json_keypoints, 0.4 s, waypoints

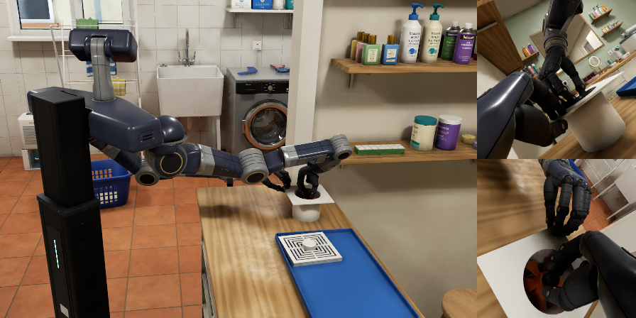R 595 -380 89, 0 0 -100, 19 98 0, 21, tips 16 25 125, 24 60 126, 6 62 126, -10 40 66, -21 39 60. L 580 -292 90, 32 -76 -57, -22 53 -82, 5, tips 16 -36 124, 21 -55 125, 4 -57 125, -12 -51 122, -28 -53 109. Base. Camera -729 -1178 815, 71 60 -37, 65 -76 2
{"right": {"points": [596.0, -379.4, 209.0, 591.6, -399.7, 89.0, 599.4, -359.6, 88.9], "thumb": [15.6, 25.0, 124.8], "index": [24.4, 59.9, 125.8], "middle": [6.0, 61.8, 125.7], "ring": [-9.9, 39.9, 66.0], "little": [-21.4, 38.7, 59.8]}, "left": {"points": [542.3, -201.3, 158.4, 577.7, -285.6, 79.6, 583.1, -298.8, 100.1], "thumb": [15.6, -36.1, 123.9], "index": [21.4, -55.3, 124.9], "middle": [4.1, -57.0, 124.8], "ring": [-12.4, -50.8, 121.8], "little": [-27.7, -52.7, 109.1]}, "base": [0.0, 0.0, 0.000]}

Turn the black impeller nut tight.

{"right": {"points": [596.5, -380.2, 208.2, 591.8, -390.8, 88.2, 599.8, -369.5, 88.2], "thumb": [16.3, 41.8, 120.8], "index": [22.9, 53.0, 123.0], "middle": [6.0, 55.0, 123.4], "ring": [-9.9, 39.9, 63.0], "little": [-20.4, 38.7, 56.9]}, "left": {"points": [543.1, -202.2, 158.0, 578.7, -287.3, 80.6, 583.1, -298.0, 96.9], "thumb": [16.1, -51.3, 118.8], "index": [21.0, -49.2, 122.8], "middle": [4.5, -47.0, 119.9], "ring": [-12.4, -50.7, 121.8], "little": [-27.7, -52.6, 109.1]}, "base": [-0.1, -0.1, 0.000]}
